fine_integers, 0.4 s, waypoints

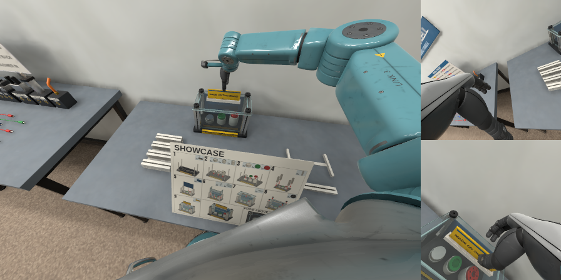R 665 -290 1039, 6 -4 -100, 87 -48 7, 40, tips 15 19 124, 24 74 125, 7 74 125. L 424 377 1212, 0 0 -100, -100 0 0, 96, tips 15 12 123, 21 -106 124, 4 -106 125. Base. Head -20 52. Camera 127 -25 1391, 58 -21 -79, -34 -94 0
66506,-29024,103945,26511,15649,566,4006,1504,1915,12423,2381,7404,12493,681,7437,12500,42371,37742,121240,22186,-22196,4,9600,1519,1203,12308,2117,-10568,12423,411,-10621,12529,0,0,0,-3467,9064

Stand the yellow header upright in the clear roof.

61084,-28621,109715,26957,15928,57,3992,1523,1868,12420,2379,7391,12474,678,7443,12496,42337,37727,121259,22190,-22199,4,9600,1519,1203,12308,2117,-10568,12423,411,-10621,12529,-35,-9,-2,-3460,9062
